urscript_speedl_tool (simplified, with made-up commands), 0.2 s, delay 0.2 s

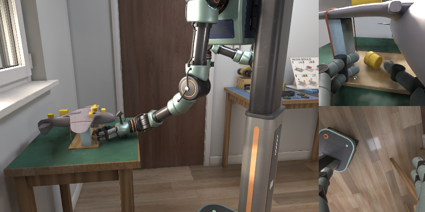R 294 260 1509, 0 100 0, 19 0 98, 126, tips 0 -75 145, 12 74 147, -12 75 147. L -285 395 987, -96 11 -27, -26 5 96, 40, tips 0 28 145, 12 -29 146, -12 -28 147. Base. Camera 428, 0 26 96, 100 1 0

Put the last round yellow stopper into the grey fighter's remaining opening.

right: speedl(in_tool([0.000, 0.000, 0.000, 0.00, 0.00, 0.00]), a=5)
right: rq_move(0)
right: set_thumb([0.000, 0.000, 0.000])
right: set_index([0.000, 0.000, 0.000])
right: set_middle([0.000, 0.000, 0.000])
left: speedl(in_tool([0.001, 0.001, 0.019, 0.00, 0.00, 0.00]), a=5)
left: rq_move(173)
left: set_thumb([0.000, 0.000, 0.000])
left: set_index([0.000, 0.000, 0.000])
left: set_middle([0.000, 0.000, -0.006])
set_base([0.000, 0.000, 0.00])
